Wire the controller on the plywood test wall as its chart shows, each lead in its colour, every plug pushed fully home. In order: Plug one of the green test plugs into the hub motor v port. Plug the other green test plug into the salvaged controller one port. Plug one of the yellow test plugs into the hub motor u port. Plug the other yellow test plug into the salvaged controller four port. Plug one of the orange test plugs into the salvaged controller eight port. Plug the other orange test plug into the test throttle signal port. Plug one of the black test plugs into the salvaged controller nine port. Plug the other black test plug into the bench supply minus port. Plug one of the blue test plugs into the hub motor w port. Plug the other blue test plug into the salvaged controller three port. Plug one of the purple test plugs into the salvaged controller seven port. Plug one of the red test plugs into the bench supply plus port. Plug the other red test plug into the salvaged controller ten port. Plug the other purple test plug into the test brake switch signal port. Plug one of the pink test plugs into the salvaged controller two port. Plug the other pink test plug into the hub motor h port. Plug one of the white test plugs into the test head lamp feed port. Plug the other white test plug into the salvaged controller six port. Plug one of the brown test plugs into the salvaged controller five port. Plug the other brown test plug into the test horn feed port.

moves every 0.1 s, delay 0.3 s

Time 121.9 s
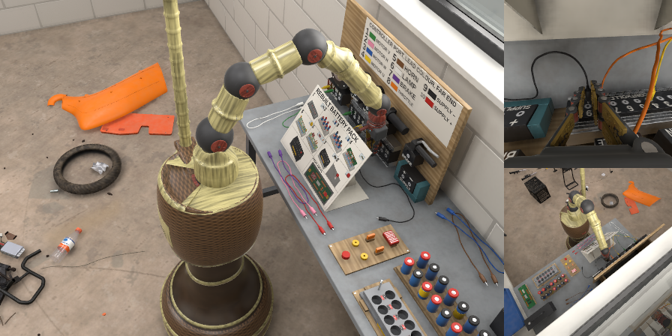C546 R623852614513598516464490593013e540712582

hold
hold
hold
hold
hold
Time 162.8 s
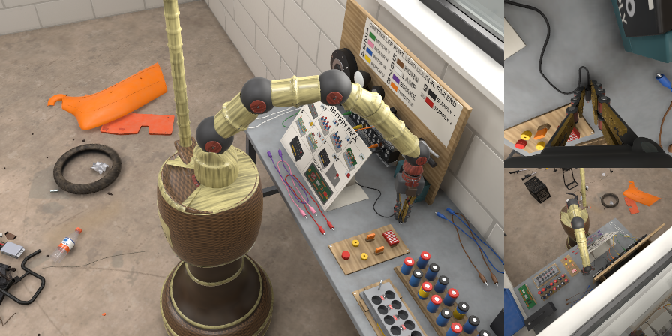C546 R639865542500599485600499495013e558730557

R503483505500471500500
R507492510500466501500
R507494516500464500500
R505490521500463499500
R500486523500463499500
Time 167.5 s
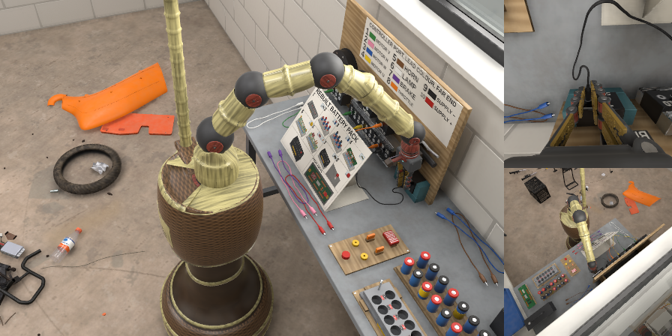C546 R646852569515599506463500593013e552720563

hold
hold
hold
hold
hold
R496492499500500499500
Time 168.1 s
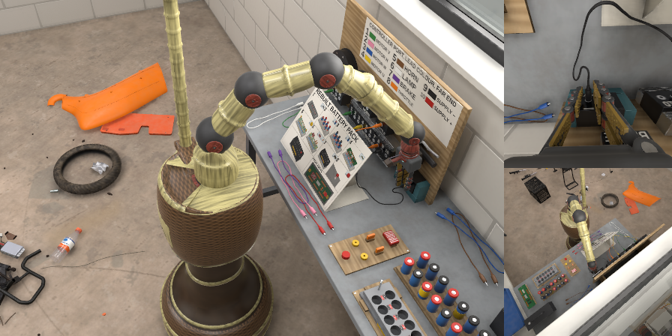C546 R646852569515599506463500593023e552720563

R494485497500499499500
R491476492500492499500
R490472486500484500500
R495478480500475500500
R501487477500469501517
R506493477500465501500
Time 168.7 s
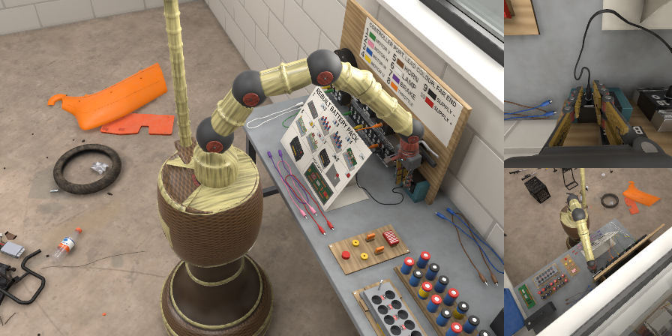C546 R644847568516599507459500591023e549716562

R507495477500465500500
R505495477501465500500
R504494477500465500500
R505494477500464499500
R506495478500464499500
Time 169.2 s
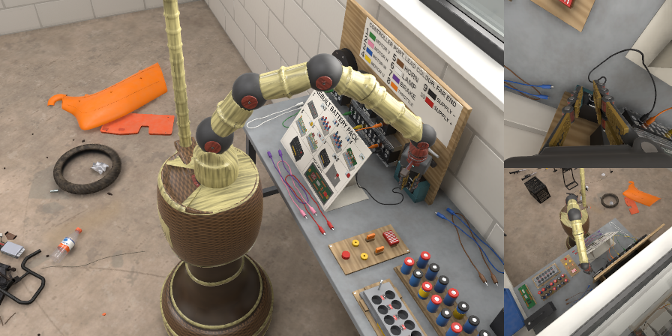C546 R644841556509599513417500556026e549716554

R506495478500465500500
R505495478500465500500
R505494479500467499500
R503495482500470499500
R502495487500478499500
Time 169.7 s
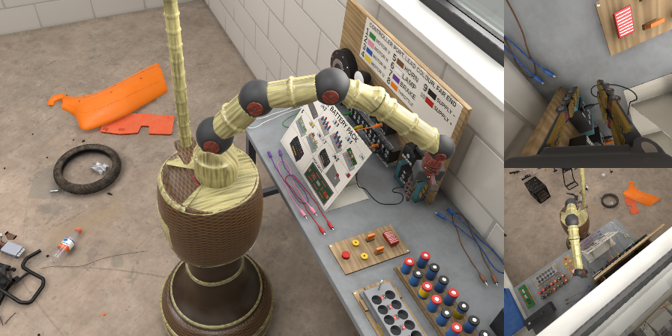C546 R648839544499599516400500495040e555723547

R501497492500486500500
R500497496499493500500
hold
hold
hold
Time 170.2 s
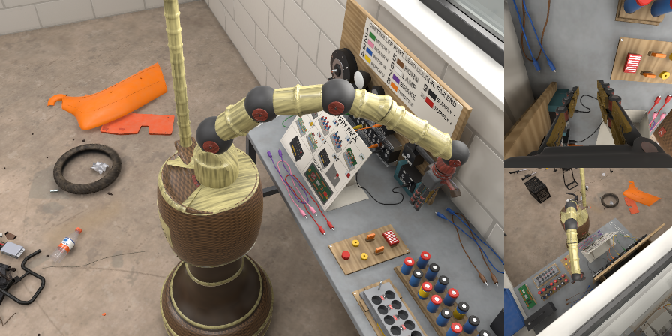C546 R650837535492599515413500451040e560729543

hold
R498498501 B500499500
R498498502 B500498500
R498498503 B500497500
R497498504 B500497500
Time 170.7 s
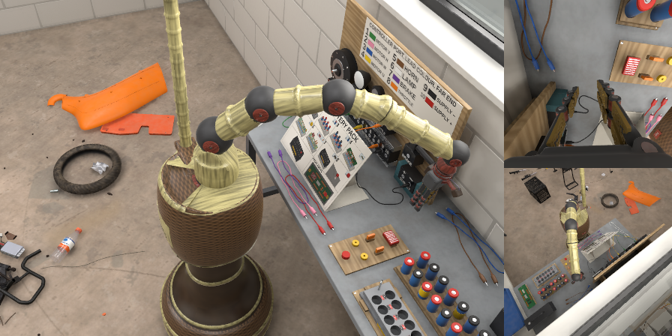C546 R650837535492599514414500449040e560729543

R497498505 B500496500
R497498505 B500496500
R497498505 B500495500
R496498506 B500494500
R496498507 B500493500
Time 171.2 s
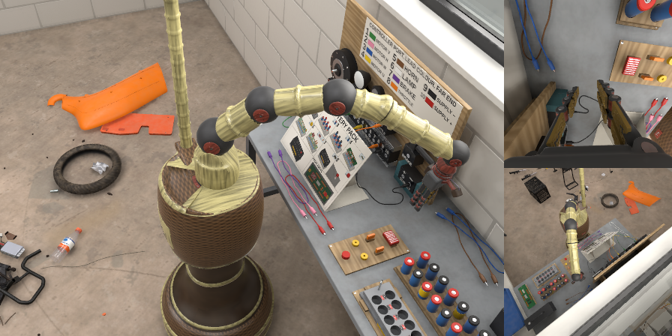C546 R650837535492599514414500449040e560729543

R496498507 B500493500
R495498508 B500492500
R495498509 B500491500
R495498510 B500491500
R495498510 B500490500
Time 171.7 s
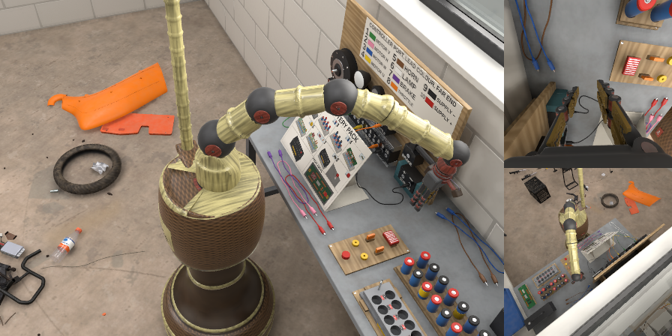C546 R650837535492599514414500449040e560727541

R494498510 B500489500
R494498510 B500489500
R494498511 B500489500
R495497513 B500488500
R495497513 B500487500
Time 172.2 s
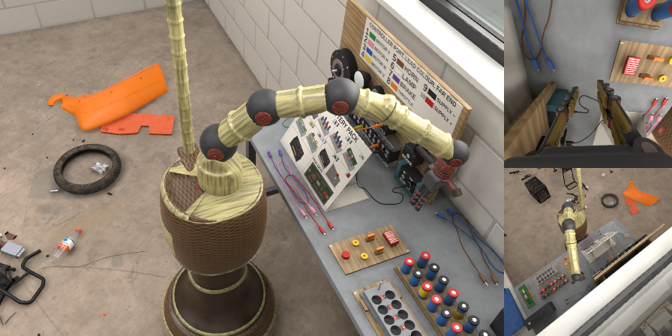C546 R650838535492599514414500449040e561725538

R494498512 B500487500
R493499512 B500486500
R493498514 B500486500
R493498515 B499485500
R493498515 B499485500
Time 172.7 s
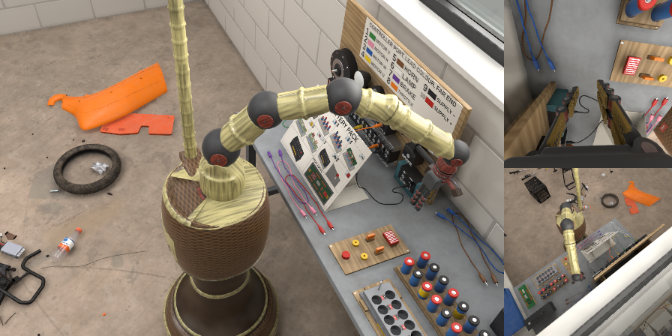C546 R650837535492599514414500449040e562723536

R492497514 B500484500
R493497515 B500484500
R493499516 B500484500
R492499516 B500484500
R493497516 B500483500
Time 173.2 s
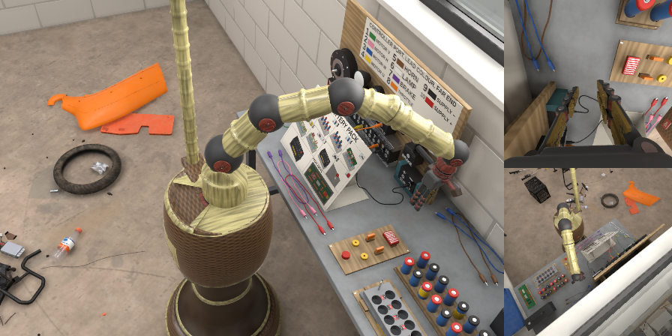C546 R650837535492599514414500449040e562720532

R492497516 B500483500
R492498517 B500483500
R492498517 B500482500
R493498517 B500482500
R492498517 B500482500
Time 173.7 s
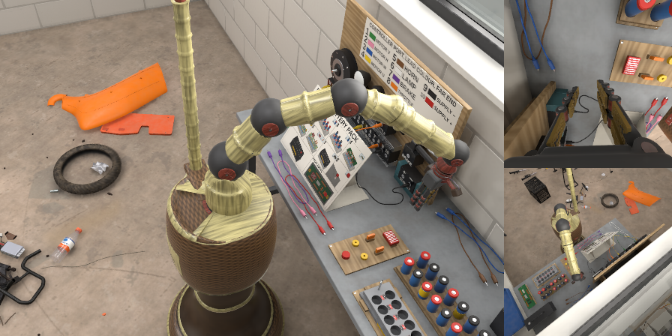C546 R650837535492599514414500449040e563718528

R491499517 B499482500
R492498517 B499482500
R492498517 B500482500
R492498518 B500482500
R492499517 B500481500
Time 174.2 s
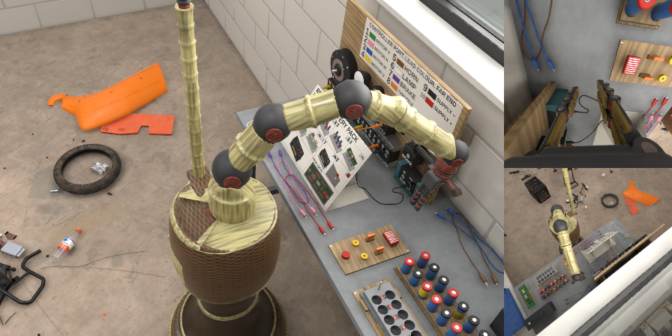C546 R650837535492599514414500449040e565716524

R492498517 B500481500
R492497517 B500482500
R492498517 B500482500
R492498518 B500482500
R492498517 B500482500
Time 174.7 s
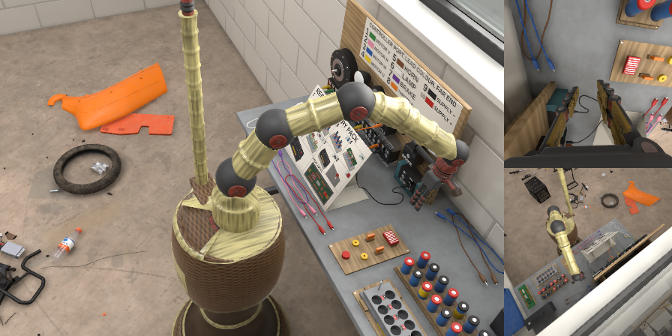C546 R650837535492599514414500449040e566714519

R492498516 B500482500
R492498516 B500482500
R492499516 B500483500
R492498516 B500483500
R493498516 B500483500
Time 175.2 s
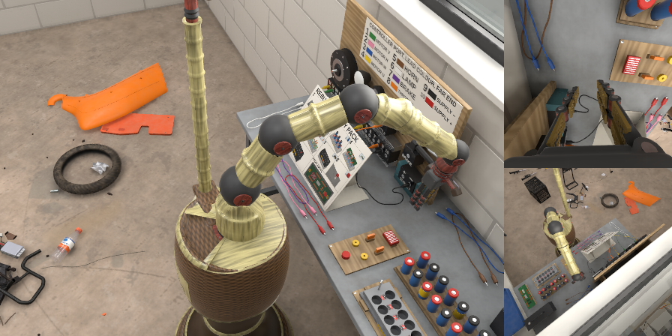C546 R650837536492599514414500449040e567713514

R493498515 B499483501
R493499514 B499484500
R493498514 B500484500
R494498514 B500484500
R494499514 B500485500
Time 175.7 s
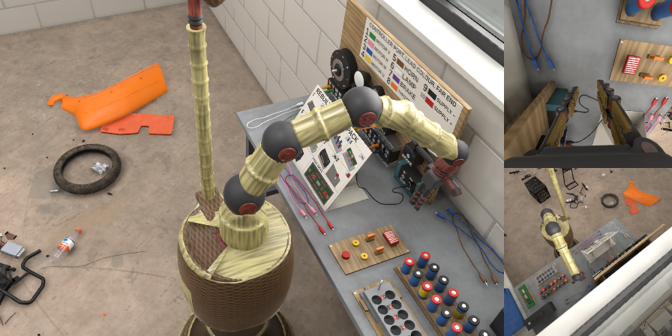C546 R650837536492599514414500449040e569712510

R493498514 B500485500
R493497513 B500486500
R494498512 B500486500
R494499512 B500486500
R494499512 B500487500
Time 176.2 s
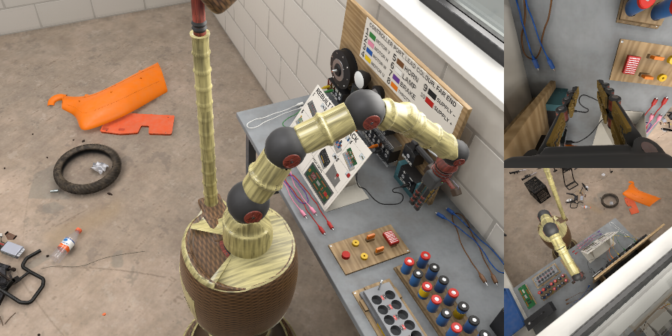C546 R650837536492599514414500449040e570711506

R495498510 B500488500
R495498510 B500488500
R495498510 B500489500
R495498509 B500489500
R495498509 B500490500
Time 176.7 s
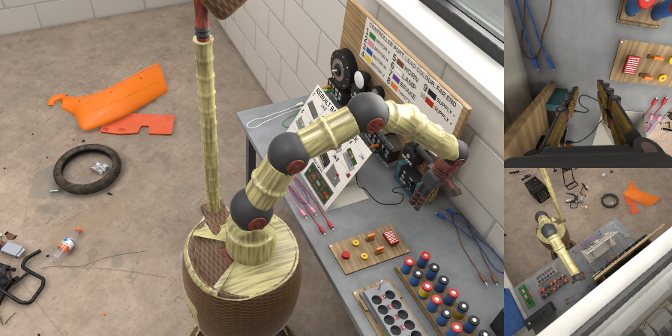C546 R650837536492599514414500449040e571711502

R496498508 B500490500
R496498507 B500491500
R496498507 B500492500
R496499506 B500493500
R497499506 B499493500
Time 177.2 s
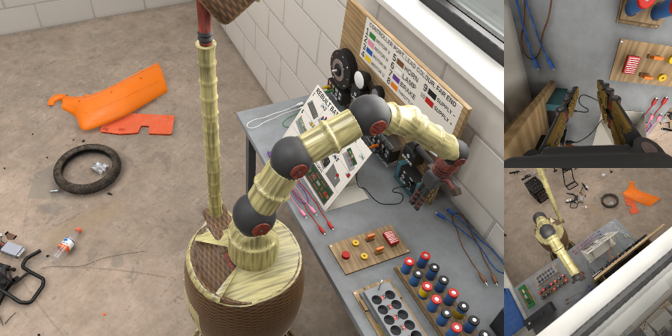C546 R650837536492599514414500449040e572710500

R497499505 B499494500
R497498504 B500494500
R497498503 B500495500
R498498503 B500496500
R498498502 B500497500
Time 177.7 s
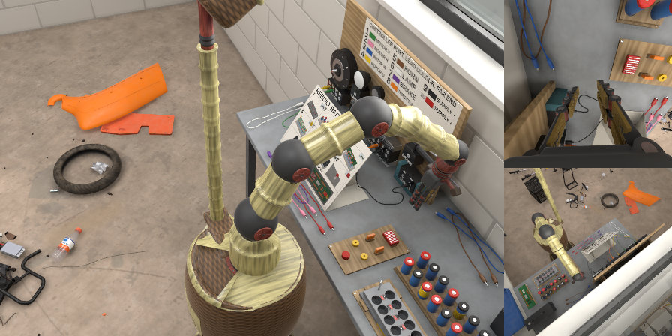C546 R649837536492599514414500449040e573710498

R498498502 B500497500
hold
B500499500
R499498500
hold
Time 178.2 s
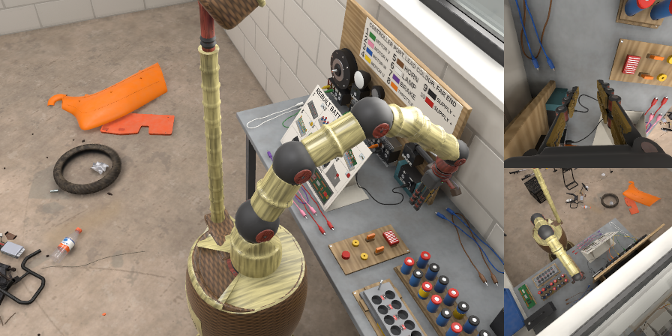C546 R650837536492599514414500449040e573710497

hold
hold
R505501500500499500500
R512504502500497500500
R525507504501494499500
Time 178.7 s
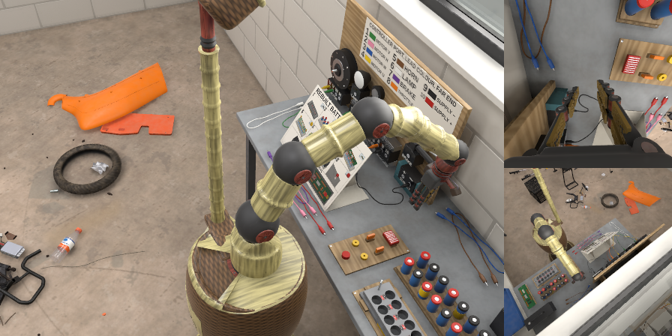C546 R650837536492599514414500449040e573710496

R536509507501492499500
R544509509501491499500
R546510510501490498500
R541516508501490498500
R532523506501491498500
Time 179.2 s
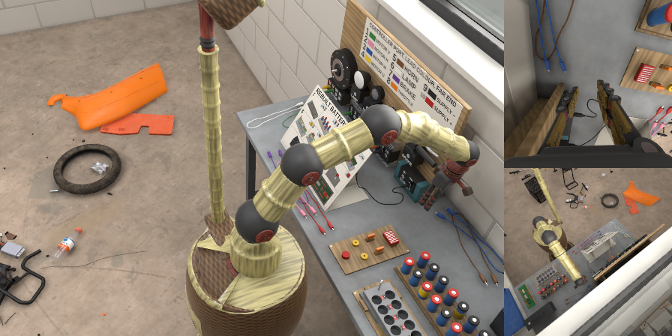C546 R662841539491599513419500441040e581718498

R520521504502494498500
R511513502501496498500
R504504500501498498500
R500500499
hold
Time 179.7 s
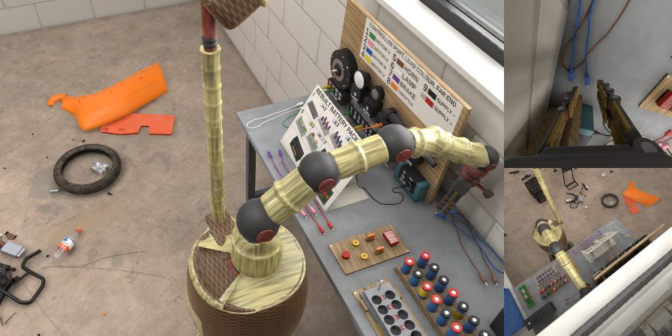C546 R680851542490599513429502430040e595738502

hold
hold
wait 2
R500498498
hold
hold
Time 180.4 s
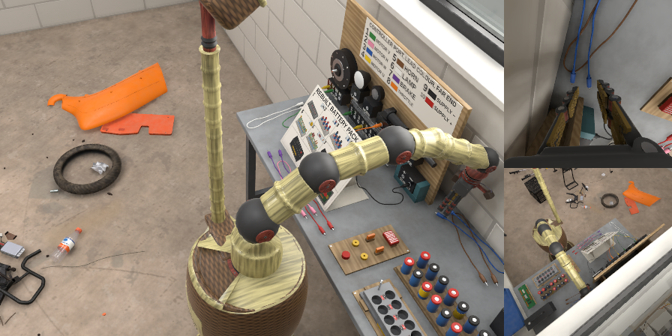C546 R680852542491599514430504429040e595739502

hold
R499506498500500500486
R499514498
R500524497
R501528497
R500525498
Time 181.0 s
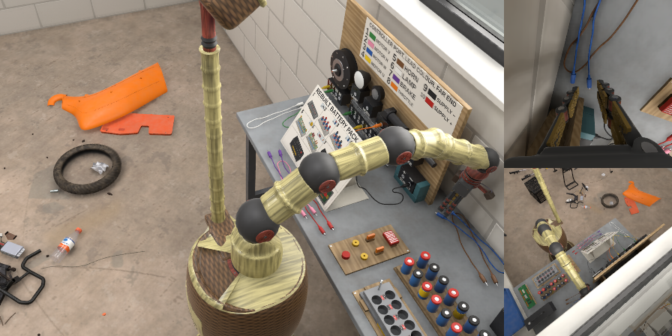C546 R681852542491599514430504429040e596740502

R498517499
R499506499
R498503499500501499476
hold
hold
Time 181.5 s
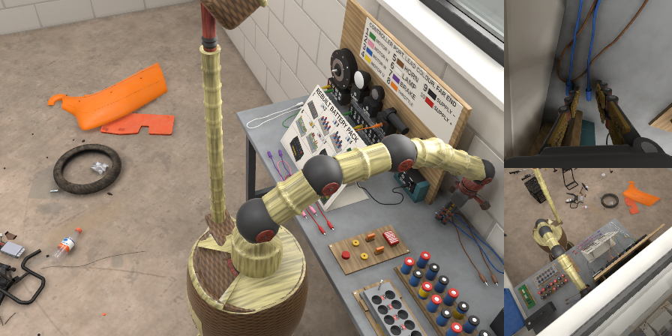C546 R681865541491599513430503429027e599748503

hold
hold
hold
hold
hold
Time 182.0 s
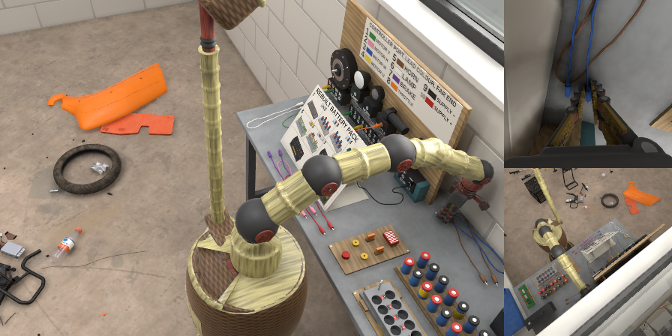C546 R681865541492599513429503429013e599748503

R499494500
R498486499
R491473497500501500500
R482463493500503501500
R471459489500506501500
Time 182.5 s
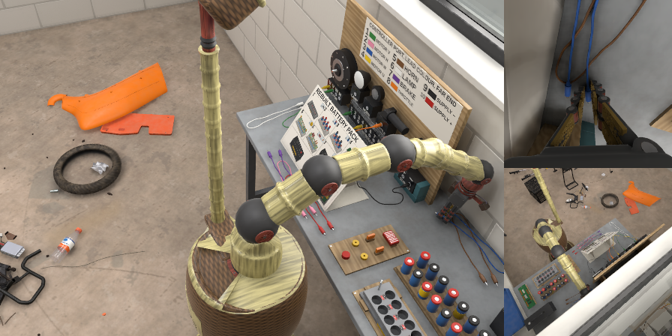C546 R681865541492599513429503429013e598747503

R463462485499508502500
R459465485499509502500
R459466487498510502500
R457467492498511502500
R456468500499513502500
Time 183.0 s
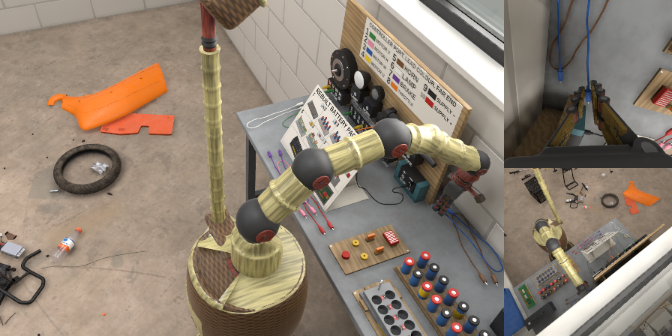C546 R670849538493599514424503435013e588728499

R456469510499514502500
R458471520499515502500
R461476529499516502500
R465480536500516502500
R468483541500516501500
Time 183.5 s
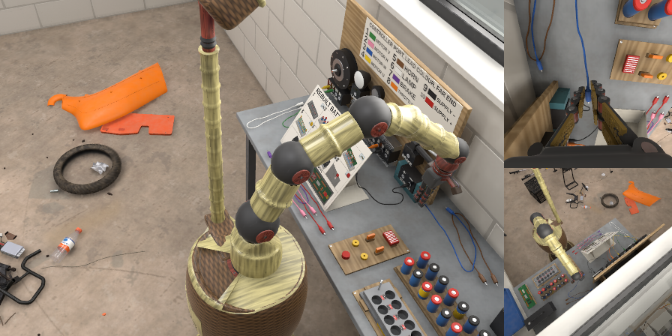C546 R648833536495599514412502453013e569707496

R469484542500516501500
R471487544500516500500
R473489545501516500500
R474492546501516501500
R477493547501516501500
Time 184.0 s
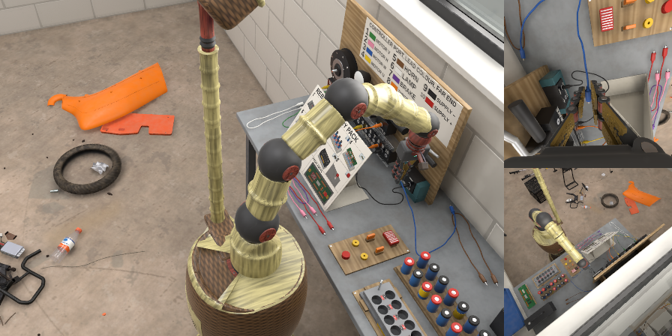C546 R630823556497599514402500481013e555698501

R479496548501515500500
R480498549501515500500
R481498550501516500500
R481498549500516500500
R481498546501514500500
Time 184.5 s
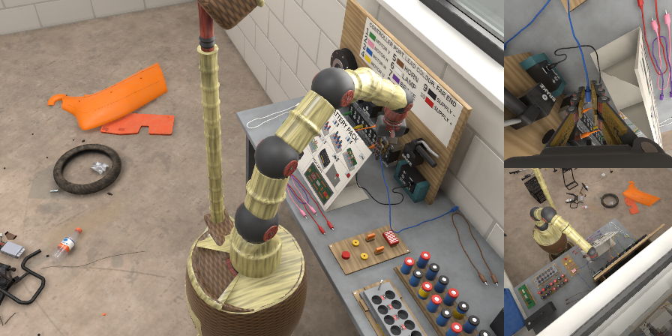C546 R617820584502599515401500512013e548699514

R483498542501513500500
R488498530501510500500
R492498518501506500500
R496497507
hold
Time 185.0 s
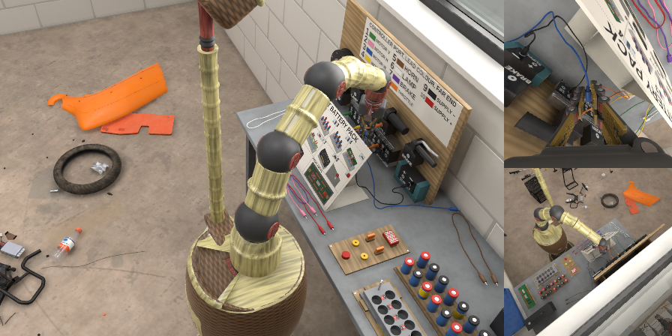C546 R608820609506599514407500538013e545704527

hold
hold
hold
B500504500
B500512500
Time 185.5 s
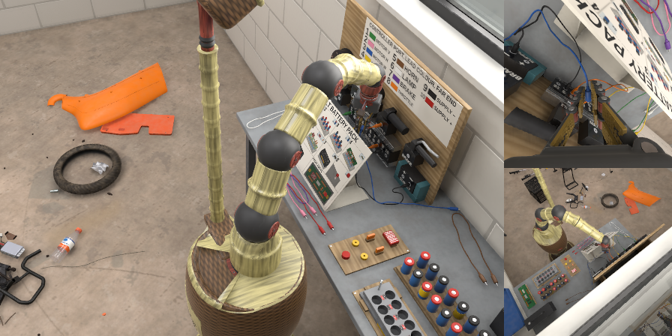C546 R606820612506599515409500541013e545704527

B500522500
B500531500
B500539500
B500545500
B500551500
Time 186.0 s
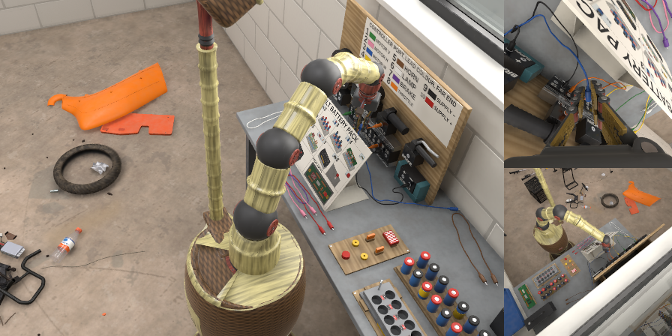C546 R604820618506599515409499541013e542704536

B500556500
B500559500
B500560500
B500560500
B500559500
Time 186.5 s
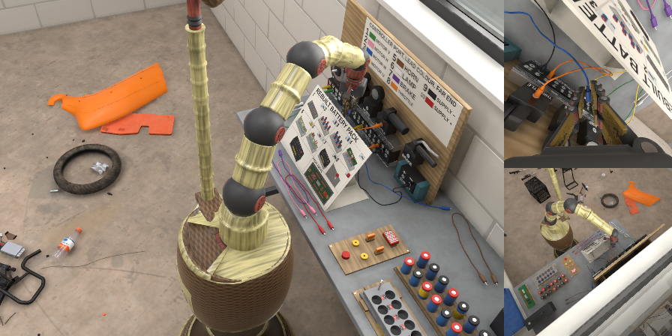C546 R595820642506599515409500541013e532704560

B500556500
B500552500
B501546500
B501539500
B500531500
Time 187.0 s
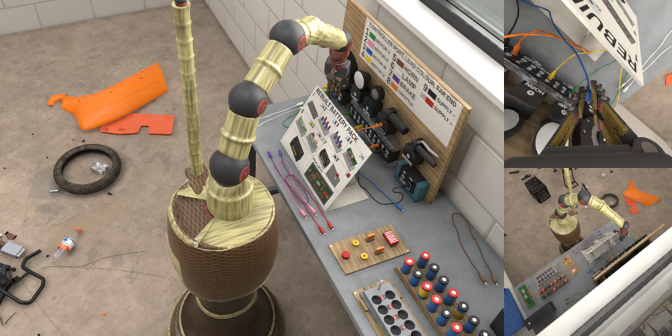C546 R584820670506599514409500541013e521704588

B500522500
B500513500
hold
hold
hold
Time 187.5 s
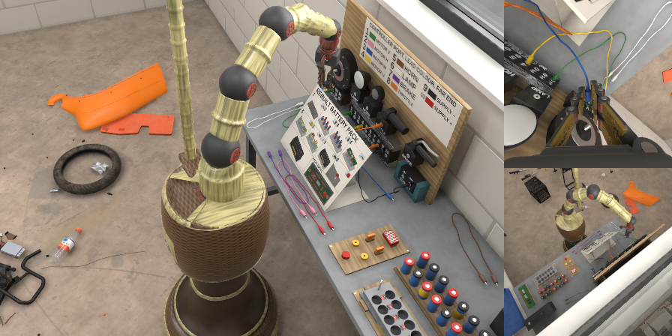C546 R578820685506599514409500541013e517704600

hold
hold
R499498499
hold
hold
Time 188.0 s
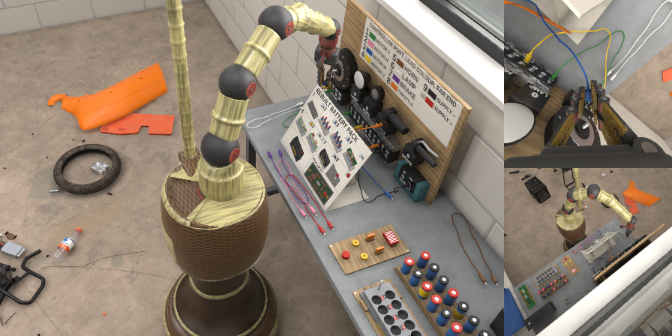C546 R578820686506599514409500541013e516704602

hold
hold
hold
hold
R500502502500504500500
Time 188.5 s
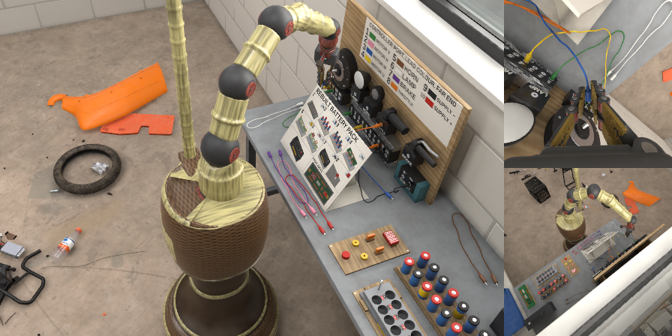C546 R578820686506599514409500541013e516704602

R501508506500509500500
R502517513500516500500
R504524519501523499500
R504530523500528499500
R505533525500531498500
R506534526501532498500
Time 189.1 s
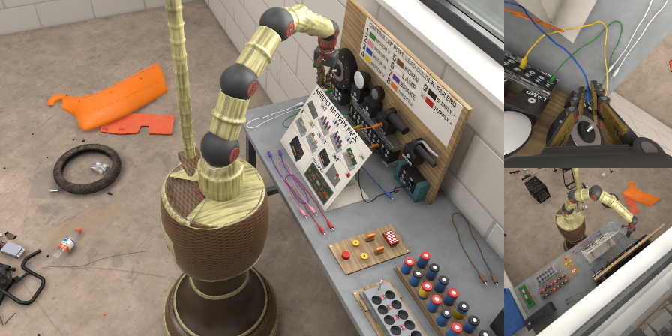C546 R579825690508599513417499556013e517707605

R506534524501529499500
R509531518501521499500
R512527512501512499500
R511520507
R508512503
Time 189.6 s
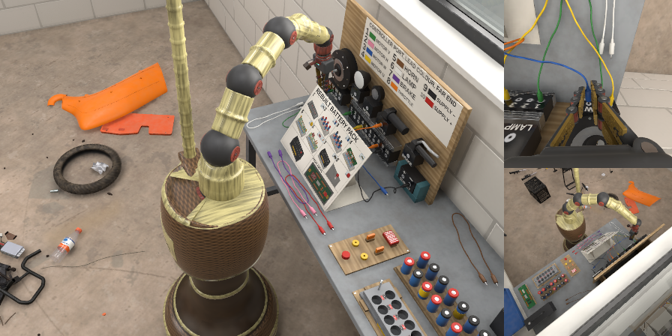C546 R582844704514599506457501590013e521724620

R503504500
hold
R499498498
hold
hold
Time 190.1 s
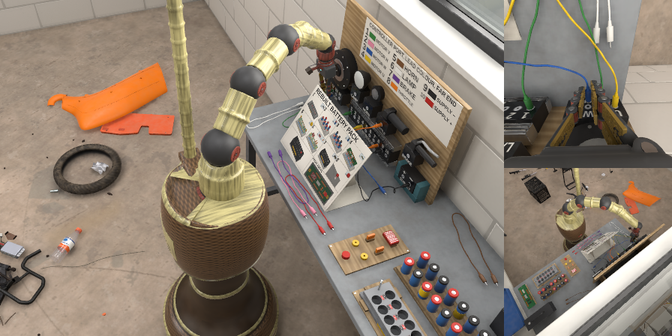C546 R587852707515599506463500593013e525734625

R503498500500501500500
R505498501
R507498501
R507497501
R508496502
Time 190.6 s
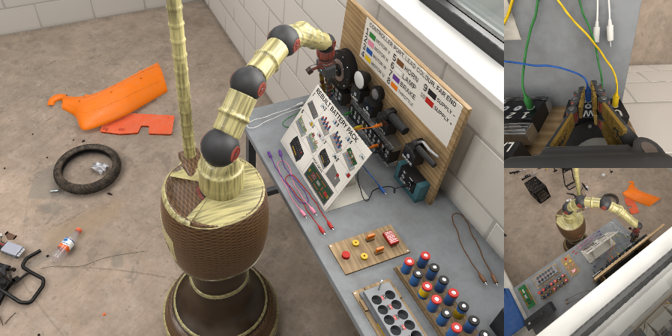C546 R588852707516599506463500593013e525734625

R509497503
R512496504
R513496505
R512496504
R508497503
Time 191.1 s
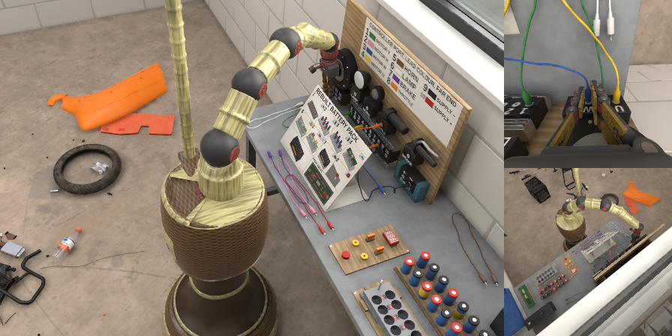C546 R591852708514599505464501593013e527737626

R503498501
R499498499
R499499499
hold
R500498498
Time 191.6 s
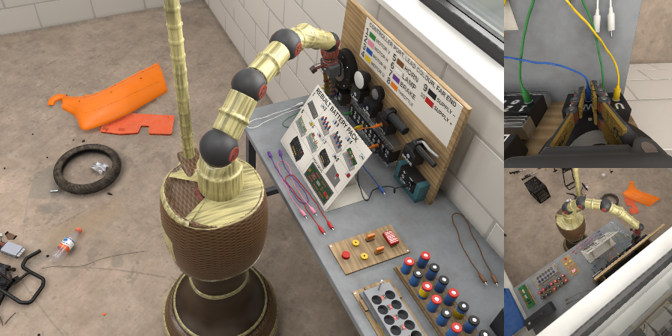C546 R592852709516599506463501593013e528739627

hold
hold
R500498498500500500510
hold
hold
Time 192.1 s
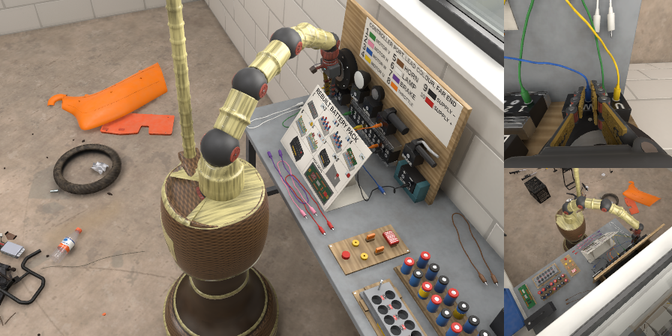C546 R592852709516599506463500593013e528737626

hold
R499498499
hold
hold
hold
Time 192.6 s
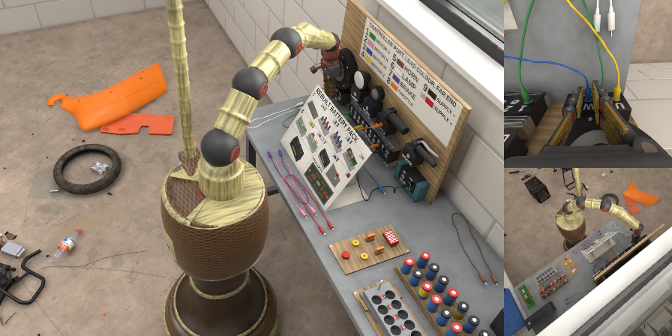C546 R592852709516599506463500593022e528737626

R495493497
R490487495
R484477493500504500500
R481470489500509500500
R486467482500517500500
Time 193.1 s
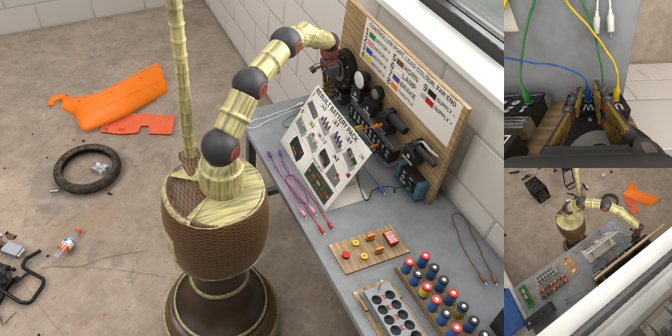C546 R591851709516599506463500593023e527736626

R493468473500523500517
R499468464499521501500
R500467458499517501500
R502468454499514500500
R503471452499512500500
